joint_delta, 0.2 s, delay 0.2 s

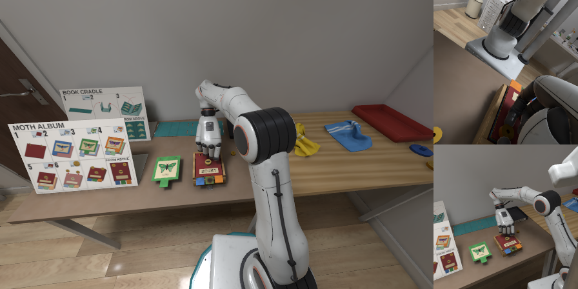R joints -23 29 78 -43 138 144, 496 198 55, 1 -1 -100, -99 -12 -1, 7, tips 24 46 154, 26 87 155, 9 62 100, -14 57 89, -30 56 80. Torso joints 304. Base. Camera 23 162 594, 71 4 -70, 6 -100 0

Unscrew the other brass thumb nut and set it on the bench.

R402456564316441180493t502508497i501493497m500500493r500502494l500502495 B500500500
